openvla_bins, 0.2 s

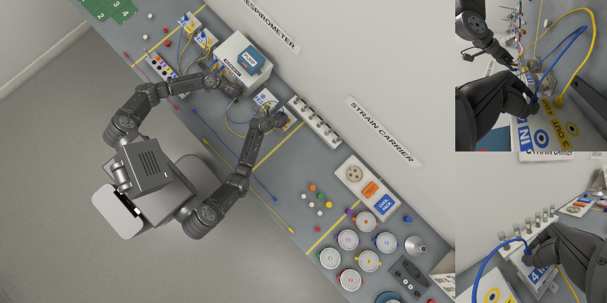R 277 -195 1330, 22 -55 80, 94 35 -2, 3, tips 13 28 105, 13 51 106, 5 37 56, -9 35 50, -18 34 45. L 62 -322 1370, 54 -30 79, -66 -73 17, 2, tips 13 -30 103, 13 -52 105, 6 -38 53, -8 -36 47, -18 -35 43. Base. Camera 1428, 0 -14 -99

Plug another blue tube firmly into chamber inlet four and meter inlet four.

127 129 132 128 129 129 0 129 136 124 130 120 124 128 128 127 128 128 127 128 128 127 130 125 128 129 128 128 0 129 121 124 130 135 124 128 128 128 128 128 128 128 128 128 128 128 128
